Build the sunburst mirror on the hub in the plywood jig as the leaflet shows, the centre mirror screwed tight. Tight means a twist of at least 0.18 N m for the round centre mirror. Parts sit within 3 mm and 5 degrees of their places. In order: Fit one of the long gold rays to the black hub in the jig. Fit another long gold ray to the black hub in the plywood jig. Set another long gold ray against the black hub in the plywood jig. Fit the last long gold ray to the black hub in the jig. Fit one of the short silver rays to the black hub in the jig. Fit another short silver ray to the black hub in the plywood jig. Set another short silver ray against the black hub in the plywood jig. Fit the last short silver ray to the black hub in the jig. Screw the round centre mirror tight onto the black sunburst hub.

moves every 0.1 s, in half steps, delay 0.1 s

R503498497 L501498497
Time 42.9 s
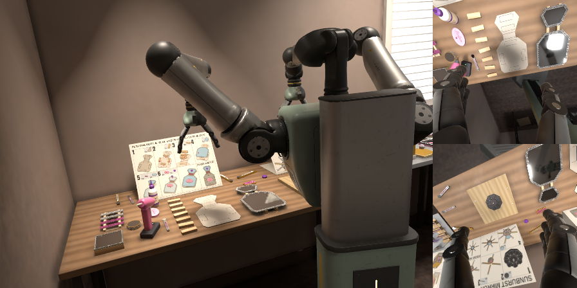C514 R584565598501600500400501494126t500425645i523574647m500574647r477574647e634490537 L475572546500600501600500505126t500576645i523426647m500426647r477426647e466490470

R503494497 L503494497
R501484497e496488501 L503482497e499484504
R501470497e497472503 L501468497e499468504
R503456497e496460501 L502456499e501458504
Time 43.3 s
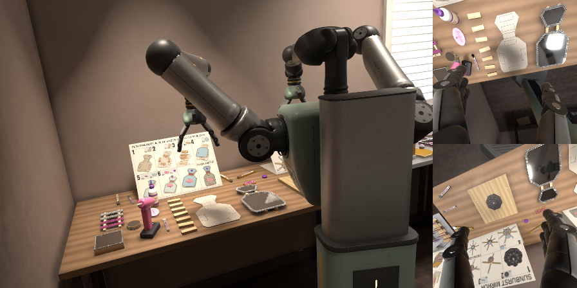C514 R584564598501600500400501495126t500425645i523574647m500574647r477574647e634489537 L475571546500600500600500505126t500576645i523426647m500426647r477426647e467489470

R504446499e491458497 L503446497e505454503
R504446499e491458497 L503446497e505454503
R501454497e494460502 L501454497e501458504
R501460497e497462503 L502458499e500458506
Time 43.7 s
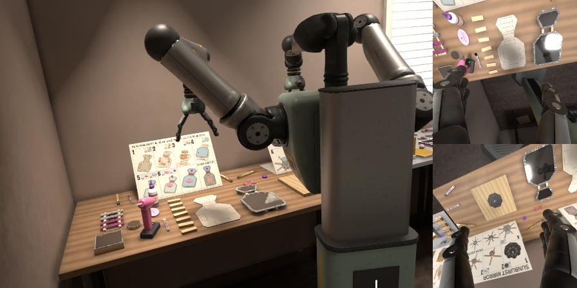C514 R585552598501600500400501495126t500425645i523574647m500574647r477574647e633479536 L475559546500600501600500505126t500576645i523426647m500426647r477426647e467479469

R501462497e497462503 L502460499e500460506
R503460497e496462501 L504458499e499458504
R503458497e498460501 L503458497e499458504
R503454497e496458501 L503454497e501456504
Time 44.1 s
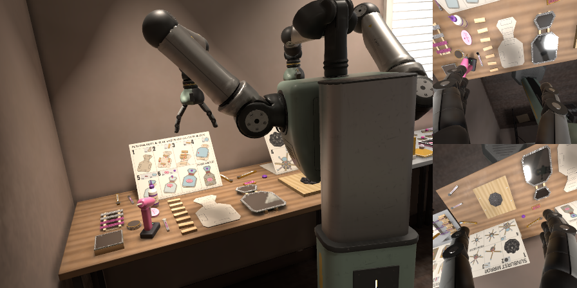C514 R584545598501600500400501495126t500425645i523574647m500574647r477574647e633471536 L475552546500600500600500505126t500576645i523426647m500426647r477426647e467470470

R503456497e497460503 L503456497e499458504
R503464497e500464506 L501464497e496462506
R503480497e503474508 L501478497e494474506
hold
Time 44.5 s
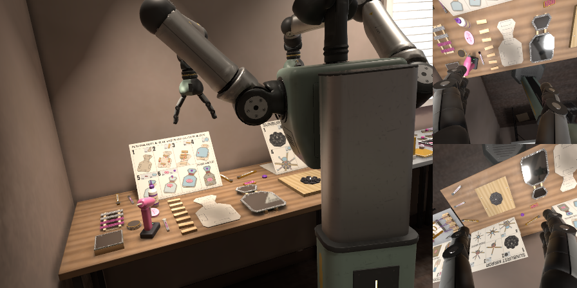C514 R584535598501600500400501495126t500425645i523574647m500574647r477574647e633462536 L475543546500600501600500505126t500576645i523426647m500426647r477426647e467461470

hold
hold
hold
hold
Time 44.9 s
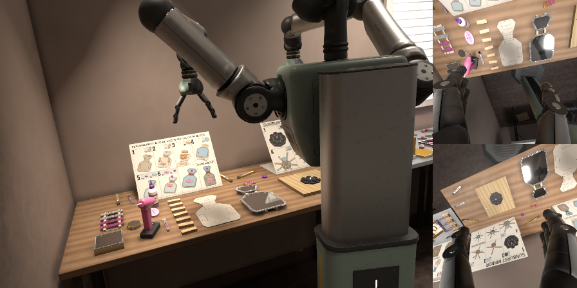C514 R584535598501600500400501494126t500425645i523574647m500574647r477574647e634460537 L475543546500600500600500505126t500576645i523426647m500426647r477426647e466460470

R513498494500496500500t500503500i500497500m500497500r500497500 Lt500497500i500503500m500503500r500503500
R525498492500490500500t500506500i500494500m500494500r500494500 Lt500493500i500507500m500507500r500507500
R545498485501484502500t500509500i500491500m500491500r500491500 Lt500490500i500509500m500509500r500509500
R564498476501476502500t500510500i500490500m500490500r500490500 Lt500489500i500510500m500510500r500510500
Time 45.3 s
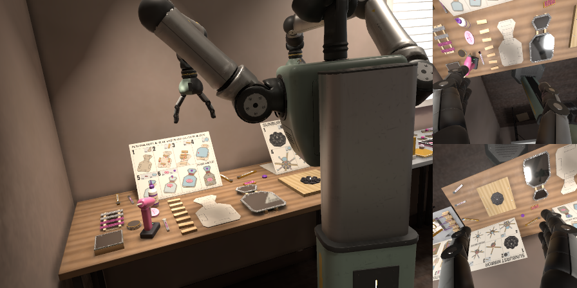C514 R587535597501600500401501489122t500429645i523569647m500569647r477569647e636459536 L474542546500600500600500505122t500571645i523431647m500431647r477431647e466460470

R583498470500468500500t500510500i500489500m500489500r500489500 Lt500490500i500510500m500510500r500510500
R590498467500464500500t500508500i500489500m500489500r500489500 Lt500492500i500511500m500511500r500511500
R592498467500464500500t500506499i500489499m500489499r500489499 Lt500494500i500511500m500511500r500511500
R592498467500464500500t500506499i500489499m500489499r500489499e582496473 Lt500495500i500511500m500511500r500511500
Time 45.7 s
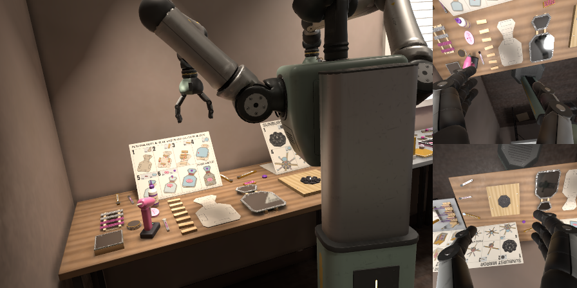C514 R605535591500600501406500466098t500440646i523556647m500556647r477556647e653456532 L475542546500600500600500505098t500560646i523444647m500444647r477444647e466460470

R593498469500464500500t500506500i500489500m500489500r500489500 Lt500494500i500511500m500511500r500511500
R595500468500462500500t500508499i500489500m500489500r500489500 Lt500493499i500511500m500511500r500511500
R595500468500462500500t500509499i500489500m500489500r500489500 Lt500492499i500511500m500511500r500511500
R592498467500464500500t500510500i500488500m500488500r500488500e567512467 L503498497t500491500i500512500m500512500r500512500
